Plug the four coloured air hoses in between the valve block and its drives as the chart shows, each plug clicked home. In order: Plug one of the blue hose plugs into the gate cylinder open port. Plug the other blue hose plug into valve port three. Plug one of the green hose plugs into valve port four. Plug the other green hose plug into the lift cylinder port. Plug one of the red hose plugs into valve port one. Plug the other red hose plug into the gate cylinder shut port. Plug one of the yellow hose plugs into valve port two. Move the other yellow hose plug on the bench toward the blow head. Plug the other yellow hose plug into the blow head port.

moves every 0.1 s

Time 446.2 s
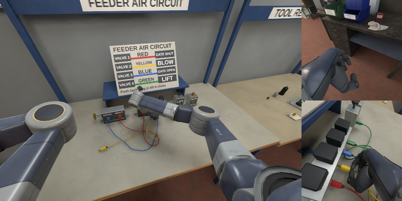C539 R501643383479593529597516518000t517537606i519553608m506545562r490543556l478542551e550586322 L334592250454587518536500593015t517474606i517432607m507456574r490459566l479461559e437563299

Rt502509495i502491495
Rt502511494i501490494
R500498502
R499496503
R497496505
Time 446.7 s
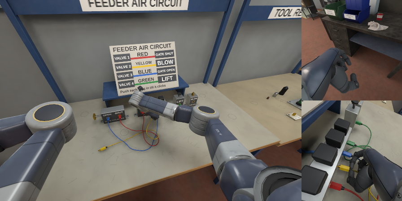C539 R501643383479593529597516517000t518538606i523553608m506545562r490543556l478542551e549586322 L334592250453587518536500593015t517474606i517432607m507456574r490459566l479461559e437563299

R496496508
R495496510
R493496512
R493496514
R492495515
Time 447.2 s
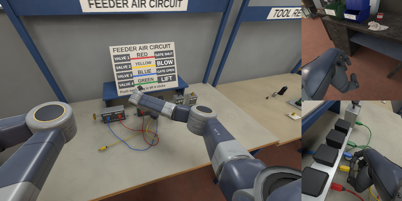C539 R500643385480594528597516516000t517538605i523553608m506545562r490543556l478542551e546586323 L333592251453587518536500593015t517474606i517432607m507456574r490459566l479461559e437563300

hold
hold
R493496515
hold
hold
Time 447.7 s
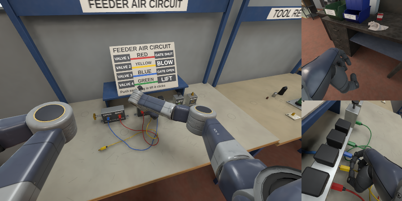C539 R500643386480594528597516516000t517538605i522553607m506545562r490543556l478542551e546586323 L333592251453587518536500593015t517474606i517432607m507456574r490459566l479461559e436563300

R494496506e500494502
R494497500
hold
R495498504
R496497505
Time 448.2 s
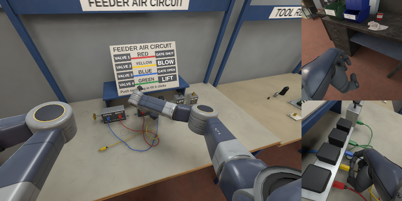C540 R500643384480594529597516516000t518539606i523554608m506545562r490543556l478542551e548585321 L334592251454587518536500593015t517474606i517432607m507456574r490459566l479461559e437563298

R496496506
R496497508
R496498509
hold
hold
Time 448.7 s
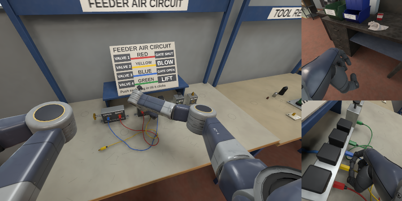C539 R500643385480594529597516516000t518539605i523554608m506545562r490543556l478542551e546585323 L334592251453587518536500593015t517474606i517432607m507456574r490459566l479461559e437563300

R497498504
R499498500
R500499497
R501500494
R500500494
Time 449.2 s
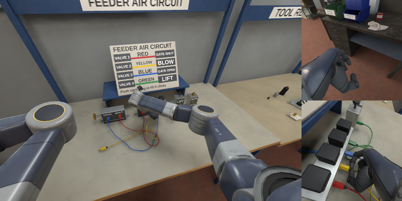C540 R500643383479593530597516517000t518539605i523554608m506545562r490543556l478542551e549585321 L334592250454587518536500593015t517474606i517432607m507456574r490459566l479461559e437563298

hold
hold
hold
R500500498t501508496
R500500501t500504498i497495496m500499503r500499502l500499501
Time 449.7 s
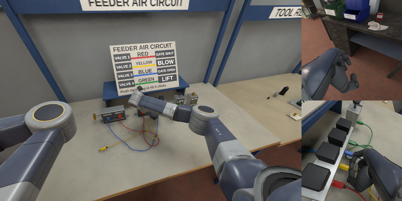C540 R500643383479593529597516518000t518539605i523553608m506545563r490543556l478542551e549585321 L334592250454587518536500593015t517474606i517432607m507456574r490459566l479461559e437563298

Rt500495501i496505498m500498507r500499503l501498506
Rt500488501i496513500m500500508r500498508l501498505
Rt500488501i498514500m500500506r500499505l500499503
R501499499t500491501i498509501m500500505l500500502
R502494496t500497500r500500502
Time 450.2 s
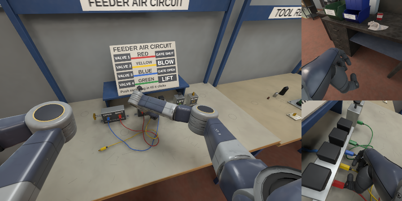C540 R500643383479593529597516518013t517527607i518567608m506543573r490541563l478539557e549585321 L334592250454587518536500593015t517474606i517432607m507456574r490459566l479461559e437563298

R503489492i499502500m500500502l500500502
R502481486500499500500r500500502l500500502
R500475480500496500500i500499500r500500502e513490502
R495476476501490499500i500499500l501500501e513489502
R489481474502484499500
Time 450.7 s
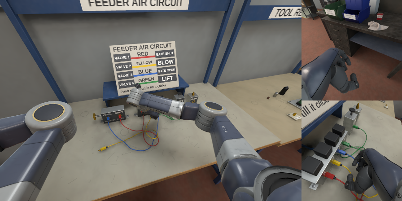C540 R498632374477593528595515528014t517526606i517567608m506544574r490540566l479539559e555582322 L334592250454587518536500593015t517474606i517432607m507456574r490459566l479461559e437563298

R485488476502482500500
R483494480501482500500
R483496482501481499500
R483496481502481500500e505497500
R483495481502482501500e506496500
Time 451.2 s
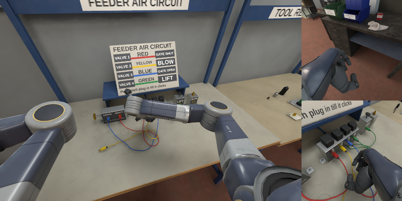C540 R489629363468592522579513560014t517526606i517567608m506544574r490540566l479539559e559581322 L334592250454587518536500593015t517474606i517432607m507456574r490459566l479461559e437563298

R483495481502482500500e505497500
R483495482502481500500e503497500
R482496483502481501500e503497500
R482496483502482501500
R482497484502482501500
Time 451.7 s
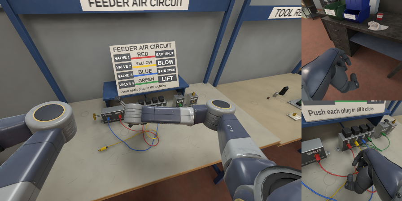C540 R478627354462591513553511584014t517526606i517567608m506544574r490540566l479539559e561579322 L334592250454587518536500593015t517474606i517432607m507456574r490459566l479461559e437563298

R482498485501481501500
R482499486501481501500
R481499488502482501500e501499500
R481499489502482502500e501498500
R481499489501481502500e501498500
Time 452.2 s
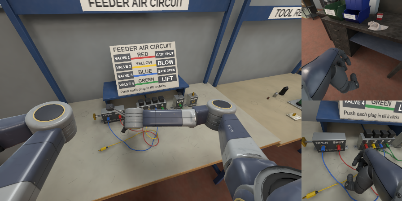C540 R467627347458591501521509597014t517526606i517567608m506544574r490540566l479539559e562579322 L334592250454587518536500593015t517474606i517432607m507456574r490459566l479461559e437563298

R481500488501481502500e501499500
R481499488501482502500
R481499488501482502500
R481501489501482502500
R481505489501482502500
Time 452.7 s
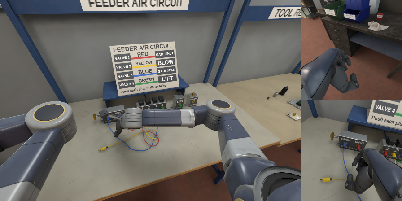C540 R456627341457589487486507599014t517526606i517567608m506544574r490540566l479539559e561579322 L334592250454587518536500593015t517474606i517432607m507456574r490459566l479461559e437563298

R481515488501482502500e496505500
R482525488501483502500
R486530490501486502500
R490530491500489502500
R494525493500493501500
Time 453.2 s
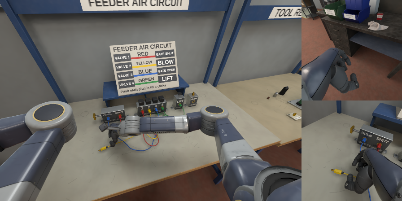C540 R448641335460588477460505591014t517526606i517567608m506544574r490540566l479539559e558586321 L334592250454587518536500593015t517474606i517432607m507456574r490459566l479461559e437563298

R496519496500496501500e496507498
R498510498500498501500e497501500
R500503498500499500500e499501500
hold
hold
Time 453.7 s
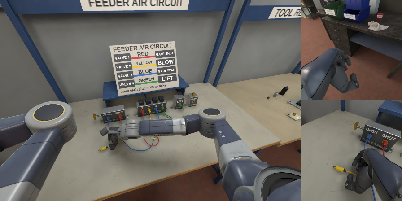C540 R447645334460588476457505590014t517526606i517567608m506544574r490540566l479539559e557588320 L334592250454587518536500593015t517474606i517432607m507456574r490459566l479461559e437563298

R498502499
R495505498500499500500
R492509497
R491512496501499500500
R492512496
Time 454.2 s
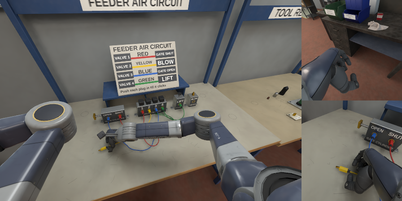C540 R443650333461589475455505589014t517526606i517567608m506544574r490540566l479539559e554590320 L334592250454587518536500593015t517474606i517432607m507456574r490459566l479461559e437563298

R495511497500499500500
R498509498
R500507499
hold
R501503498
Rl500500501
Ri499502502
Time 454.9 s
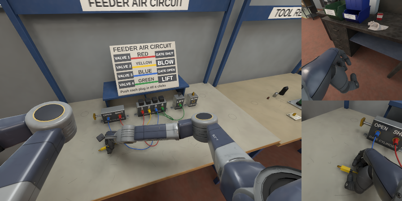C539 R441653333460589476455504589014t517526606i518566606m506544574r490540566l479539560e552592319 L334592250454587518536500593015t517474606i517432607m507456574r490459566l479461559e437563299

Rt500504500i500498502
Rt500505500i500497501
R501503498499500500500i500496501
Rt500503500i500496501
Ri500496501
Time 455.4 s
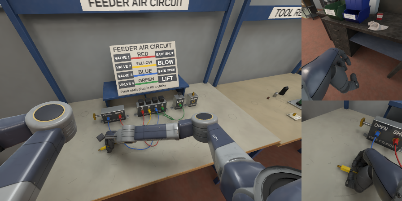C540 R441653334460588476455504589006t517532606i518562607m506544574r490540566l479539560e552593319 L334592250454587518536500593015t517474606i517432607m507456574r490459566l479461559e437563298

Rt500502500i500496501
Rt500502500i500496501
Rt500503500i500496501
R501503497t500503500i500496501
Rt500503500i500496501
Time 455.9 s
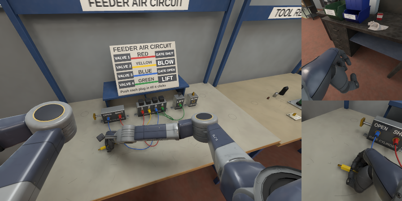C539 R441653333460588475455504589000t517535607i519557607m506544574r490540566l479539560e552593319 L334592250454587518536500593015t517474606i517432607m507456574r490459566l479461559e437563299

Rt500501499i500499500l500500499
Rt501505497i501495498m500500498r500500497l500500497
Rt501509495i502492495m500500497
Rt501509495i501491496m500500497r500500497l501500497
Rt501508496i501493497m500500497r500500497
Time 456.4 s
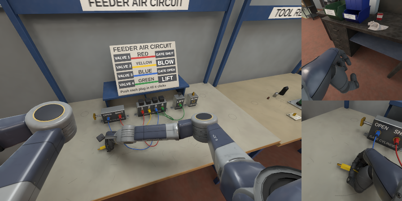C540 R441653333460588475455505589000t518538605i519554606m506544571r490540563l479539557e552593319 L334592250454587518536500593015t517474606i517432607m507456574r490459566l479461559e437563298

Rm500500497r500500497l501501498
Rm500500497r500500497l500500498
Rt501508496i501493497m500500497r500500497l500500498
hold
Rm500500497r500501497l500501498
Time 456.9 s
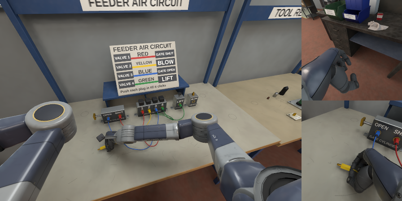C540 R441653333460588475455505589000t518538605i519554606m507544566r490540559l479540554e552593319 L334592250454587518536500593015t517474606i517432607m507456574r490459566l479461559e437563298

R502499498e501497501
R503494498e501492503
R503484500t501509496i502492497m500501498r499501499l500501498
R505473501t501506498i501495498
R510464503500502500500t500504499i500497499r499501499
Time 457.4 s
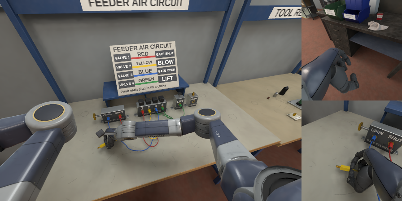C540 R443645333460588475455505589000t518538606i520554607m507545563r490542556l478542551e553588320 L334592250454587518536500593015t517474606i517432607m507456574r490459566l479461559e437563298

R517458506500504500500i499496498r500502499e516477505
R527462510499508500500t501505498e523478503
R538475514499513499500t501506497i501494497e529488498
R544487517499516499500t501507497i501493497e532495494
R546496518499517499500t501508496i501492496e531498492
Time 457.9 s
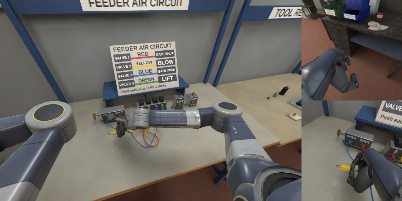C540 R461631341456588483476506597000t517538606i519553608m507545563r490543556l478542551e567580320 L334592250454587518536500593015t517474606i517432607m507456574r490459566l479461559e437563298

R546501517498517499500t501509495i501492495e530501490
R546502517498518499500t502511494i502491494e527502489
R545501517498518499500t502509496i502492496e526502488
R545501517498518499500t501508496i501493496e525503487
R546501518499518499500t501504498i501496498e524502486
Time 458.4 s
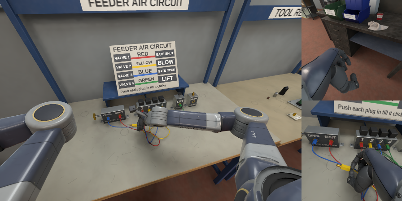C540 R486632351454589496510510599000t517538606i519553607m507545563r490543556l478542551e583581313 L334592250454587518536500593015t517474606i517432607m507456574r490459566l479461559e437563298

R546502518499517499500i500496498e522501486
R545502517498517499500t501505498e520500487
R545501517498518499500e518500487
R545501518499518499500e517500487
R545501518499518500500e515500487
